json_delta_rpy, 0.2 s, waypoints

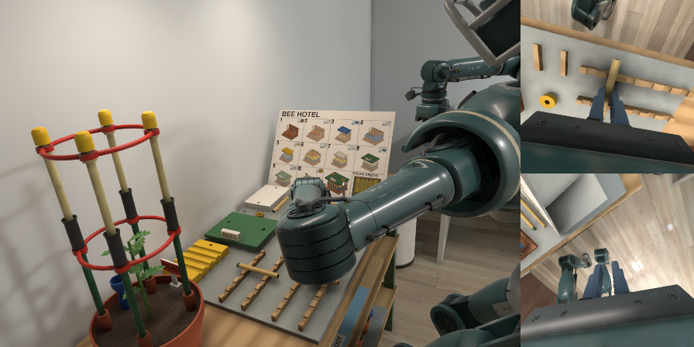R 329 -228 194, 0 1 -100, 3 -100 -1, 18. L 288 339 36, 1 0 -100, -37 93 -1, 11. Base. Camera -202 807 566, 75 -54 -37, -61 -78 -11

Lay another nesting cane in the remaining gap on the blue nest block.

{"left": {"position": {"x": -0.1, "y": 0.2, "z": 0.3}, "grip": 0.00}}
